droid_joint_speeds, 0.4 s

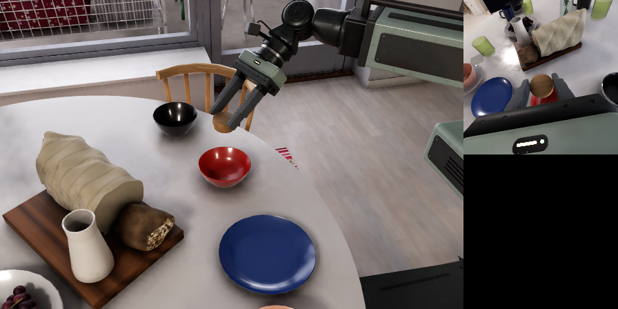R joints -49 24 48 -71 -73, 328 580 179, -31 71 -63, 92 40 0, 50. Torso joints 565. Camera -396 747 696, 74 -19 -64, -24 -97 1

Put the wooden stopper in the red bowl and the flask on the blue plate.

[0.00, -0.001, 0.00, 0.00, 0.00, 0.64, -0.060]
